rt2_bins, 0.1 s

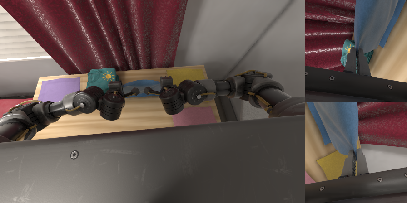R 455 -91 1048, 77 0 -64, 64 1 77, 5. L 454 119 1047, 76 0 -64, -64 -1 -76, 4. Base. Camera 111 -5 1616, 40 -4 -91, -9 -100 0

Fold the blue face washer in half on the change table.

0 128 128 128 128 128 128 239 128 128 128 128 128 128 255 119 128 128
